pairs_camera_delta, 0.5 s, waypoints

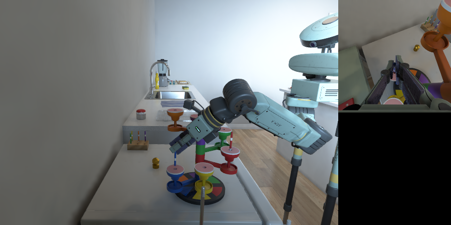R 21 107 646, -62 59 51, 49 -21 85, 4. Base. Camera 1292, 0 -97 -25

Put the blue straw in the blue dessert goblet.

position x=+0 y=+11 z=+3 rotation rx=+0.3 ry=+0.5 rz=-2.0 grip=-4 | base forward=+0 left=+0 turn_left=+0.0
